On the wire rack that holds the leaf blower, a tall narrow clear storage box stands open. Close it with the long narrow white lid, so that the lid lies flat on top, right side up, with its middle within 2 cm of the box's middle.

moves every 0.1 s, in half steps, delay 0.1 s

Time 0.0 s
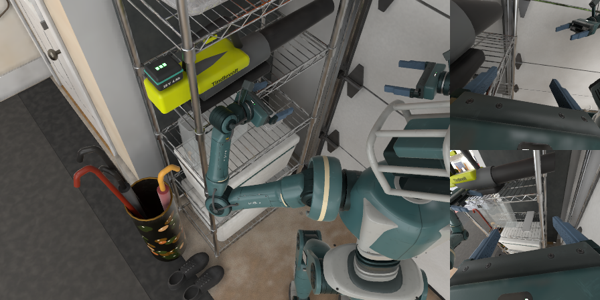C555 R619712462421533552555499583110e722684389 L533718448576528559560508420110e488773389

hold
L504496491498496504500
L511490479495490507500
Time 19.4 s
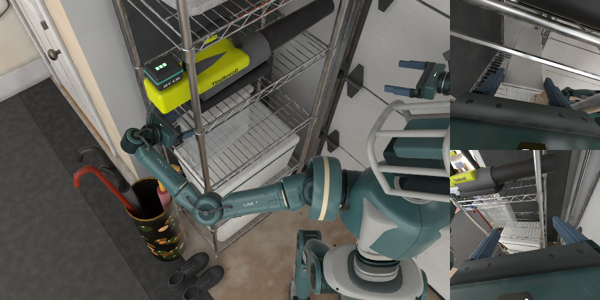C555 R619712462421533552555499583110e722684389 L461749450567541562568498427082e480753373

L495504502501502503500
hold
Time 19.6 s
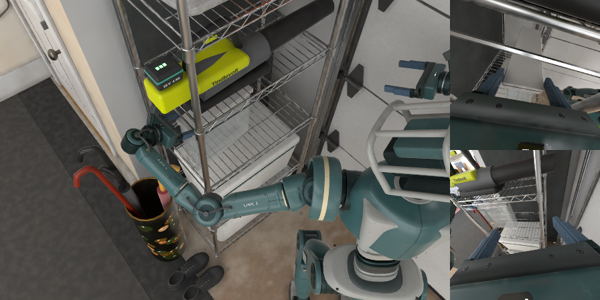C555 R619712462421533552555499583110e722684389 L461750450567541562568500427082e480754373

hold
hold
L500500500499500502522
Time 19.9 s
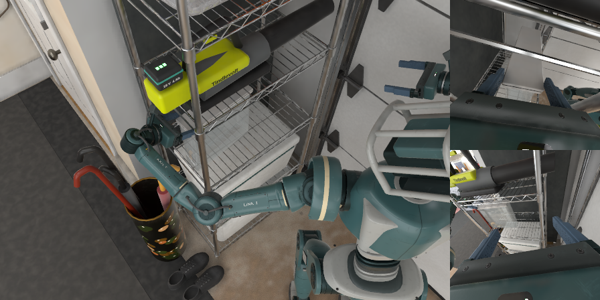C555 R619712462421533552555499583110e722684389 L461750450567541562568500427082e480753373

hold
hold
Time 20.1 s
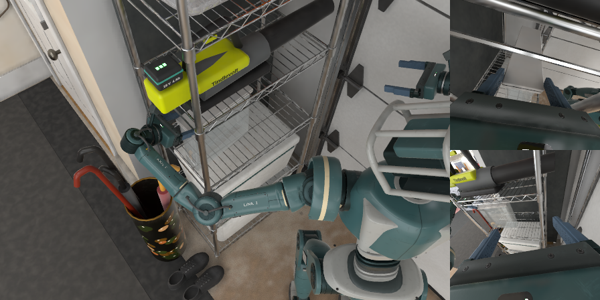C555 R619712462421533552555499583110e722684389 L461750450567542562568500427086e480753373

L500500500500500500500
hold
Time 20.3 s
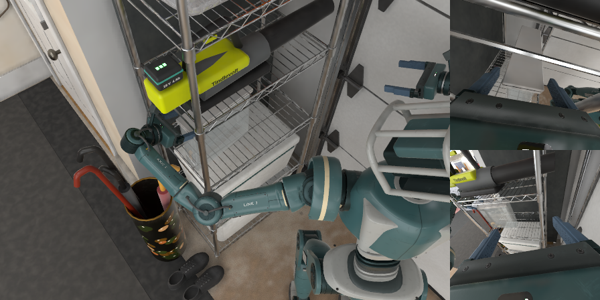C555 R619712462421533552555499583110e722684389 L461750450567542562568500427104e480753373

hold
L493500495
L484498487
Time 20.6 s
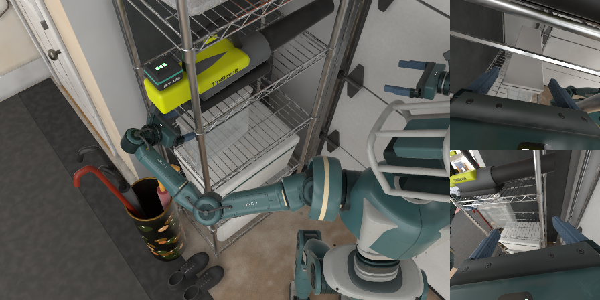C555 R619712462421533552555499583110e722684389 L461750450567542562568500427104e480753373

L472496473
L459494457
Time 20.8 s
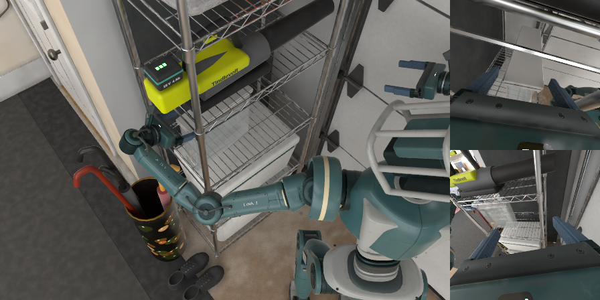C555 R619712462421533552555499583110e722684389 L459750449566542562568500427104e480753373

L451492445498492499500
L450490438497482503500
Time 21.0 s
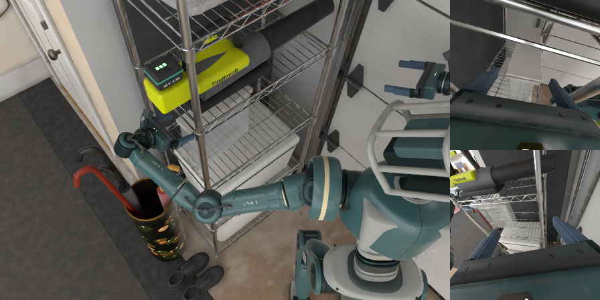C555 R619712462421533552555499583110e722684389 L455749444566542562568500427104e479751374

L452492437496474505500
L456492439496472505500
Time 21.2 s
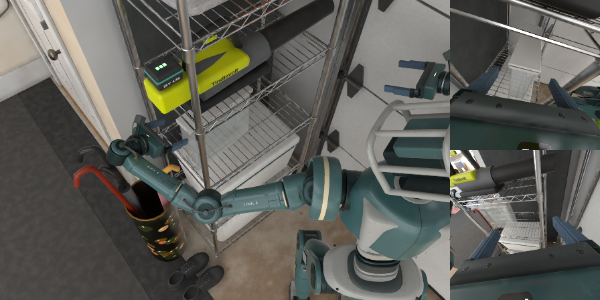C555 R619712462421533552555499583110e722684389 L450748438562543566572500431104e479751373

L463494448497476503500e505502466
L475494462497484501500
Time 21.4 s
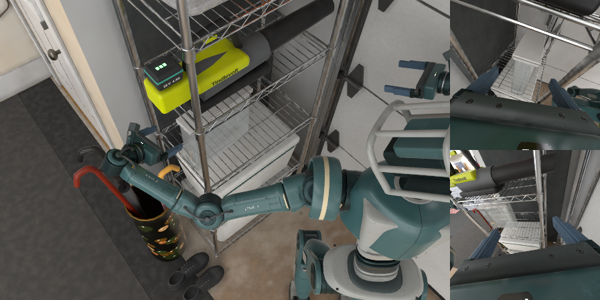C555 R619712462421533552555499583110e722684389 L445747432555545571579501439104e480752369

L486496477497490501500
hold
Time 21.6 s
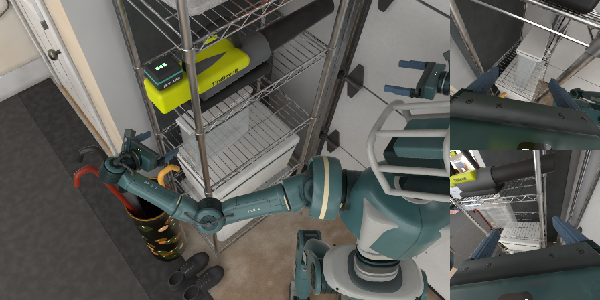C555 R619712462421533552555500583110e722683389 L442747427550546574583500444104e480752366

hold
hold
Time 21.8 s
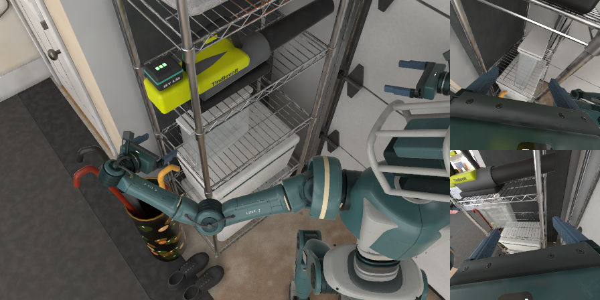C555 R619712462421533552555500583110e722683389 L441746426548546575584500446104e481752366

L500500500
hold
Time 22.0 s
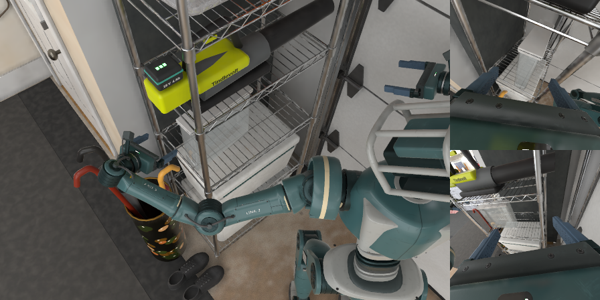C555 R619712462421533552555500583110e722683389 L441747426548546575584500446104e481752366

hold
hold
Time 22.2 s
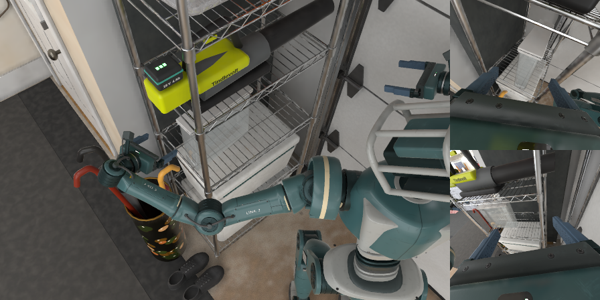C555 R619712462421533552555499583110e722683389 L441746426548546575584500446104e481752366

hold
hold
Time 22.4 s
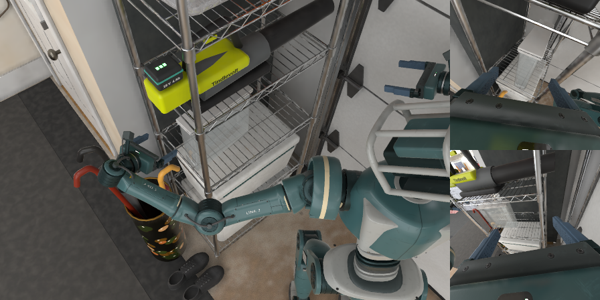C555 R619712462421533552555499583110e722683389 L441747426548546574584500446104e481752366

hold
hold
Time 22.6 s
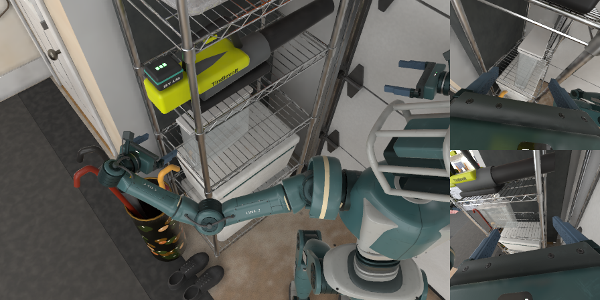C555 R619712462421533552555499583110e722683389 L441747426548546574584500446104e481752366

done
